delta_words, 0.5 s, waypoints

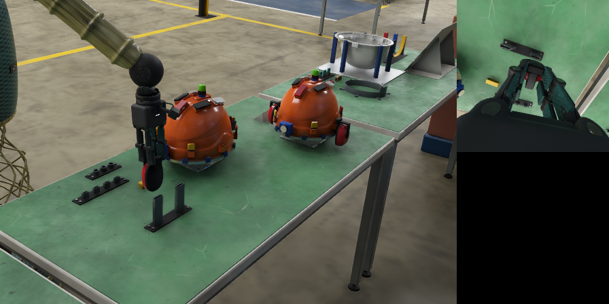R -169 661 1340, 6 100 -4, -57 0 -82, 28. Base. Camera 875, 2 43 90, 100 -5 0

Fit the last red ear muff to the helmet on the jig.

R right 37 up 30 away 55 tipnear 2 ccw 30 tipleft 2 close 28 B500500500
